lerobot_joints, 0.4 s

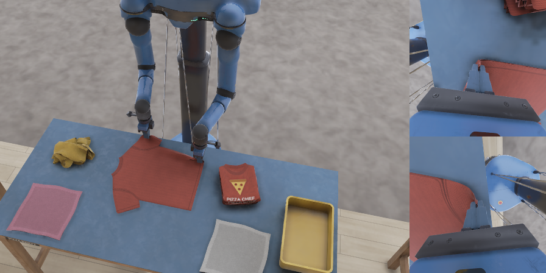R joints -15 -24 122 0 -98 -76, 281 -162 39, 0 0 -100, -100 -1 0, 3. L joints -12 -10 110 0 -100 -78, 367 155 33, -1 0 -100, 100 0 -1, 4. Torso joints 717. Base. Camera 1566 435 1691, -63 -14 -77, -23 97 1
{"right_j1.pos": -14.8, "right_j2.pos": -23.6, "right_j3.pos": 121.8, "right_j4.pos": 0.1, "right_j5.pos": -98.2, "right_j6.pos": -75.5, "right_grip.pos": 4, "left_j1.pos": -11.9, "left_j2.pos": -9.7, "left_j3.pos": 109.6, "left_j4.pos": 0.0, "left_j5.pos": -100.3, "left_j6.pos": -78.0, "left_grip.pos": 4, "t1.pos": 717.1, "forward.pos": 0.0, "left.pos": 0.0, "turn_left.pos": 0.0}

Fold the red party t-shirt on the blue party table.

{"right_j1.pos": -14.0, "right_j2.pos": -21.4, "right_j3.pos": 125.1, "right_j4.pos": -0.1, "right_j5.pos": -103.2, "right_j6.pos": -76.4, "right_grip.pos": 2, "left_j1.pos": -11.9, "left_j2.pos": -9.1, "left_j3.pos": 110.0, "left_j4.pos": 0.0, "left_j5.pos": -101.8, "left_j6.pos": -77.5, "left_grip.pos": 3, "t1.pos": 717.1, "forward.pos": 0.0, "left.pos": 0.0, "turn_left.pos": 0.0}
